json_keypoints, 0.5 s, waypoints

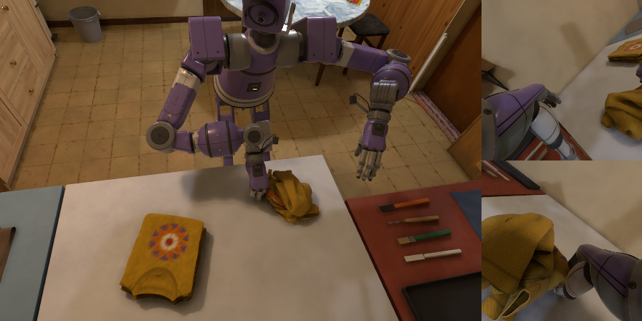R 439 -55 822, 0 0 -100, 100 0 0, 0, tips 16 35 125, 22 50 126, 4 50 125, -12 47 122. L 488 237 1003, 23 -11 -97, -88 41 -26, 96, tips 15 12 123, 21 -106 124, 4 -106 125, -13 -107 122. Base. Camera 948 -264 1695, -60 16 -79, 18 98 5
{"right": {"points": [438.7, -55.3, 942.3, 428.6, -55.3, 822.3, 448.6, -55.2, 822.3], "thumb": [15.7, 35.3, 125.3], "index": [22.3, 50.4, 125.7], "middle": [4.1, 49.8, 125.2], "ring": [-12.4, 47.3, 121.9]}, "left": {"points": [460.2, 249.7, 1118.6, 437.3, 260.4, 987.8, 539.0, 213.2, 1017.5], "thumb": [15.1, 12.0, 123.1], "index": [21.1, -105.7, 124.2], "middle": [4.0, -106.3, 125.3], "ring": [-12.5, -106.8, 121.6]}, "base": [0.0, 0.0, 0.000]}

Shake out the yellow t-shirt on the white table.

{"right": {"points": [440.3, -50.9, 984.9, 435.7, -50.4, 864.6, 455.7, -50.4, 865.5], "thumb": [19.3, 70.6, 108.8], "index": [18.4, 30.2, 115.9], "middle": [4.8, 41.2, 120.7], "ring": [-12.4, 47.2, 121.9]}, "left": {"points": [460.2, 249.7, 1118.7, 437.3, 260.5, 987.8, 539.0, 213.3, 1017.5]}, "base": [0.0, 0.1, 0.000]}
